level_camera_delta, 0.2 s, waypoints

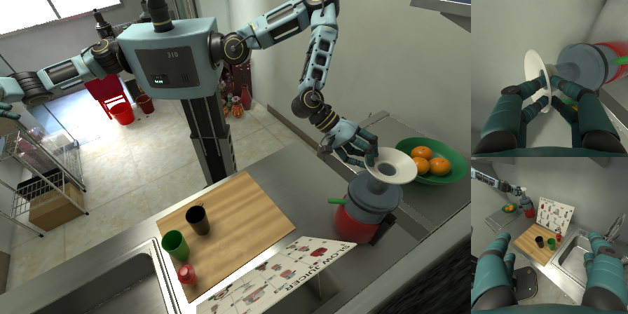R -598 269 385, 85 45 -28, -36 10 -93, 112, tips 19 -66 131, 19 66 131, -19 66 131, -19 -66 131. L 300 486 402, 69 54 -48, -43 84 33, 0, tips 19 7 130, 19 -8 131, -19 -8 130, -19 7 130. Base. Camera 825, -9 73 67, 99 12 0

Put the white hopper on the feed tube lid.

R500500500m500500500 L500500500500500500503t500503500i500497500m500497500r500503500 B500500500
